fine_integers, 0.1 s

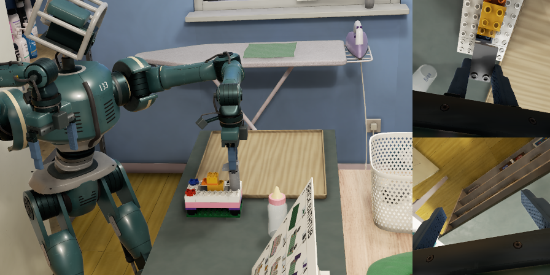R 433 -250 325, 1 0 -100, -35 94 -1, 110. L 515 238 157, 0 0 -100, -69 72 0, 30. Base. Camera 1776 -778 945, -74 54 -40, 62 78 -7
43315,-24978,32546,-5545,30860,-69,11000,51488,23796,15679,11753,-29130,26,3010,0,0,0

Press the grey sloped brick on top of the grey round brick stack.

43318,-24972,32547,-5544,30859,-70,11000,51412,23861,14879,11748,-29122,26,1863,-4,3,0
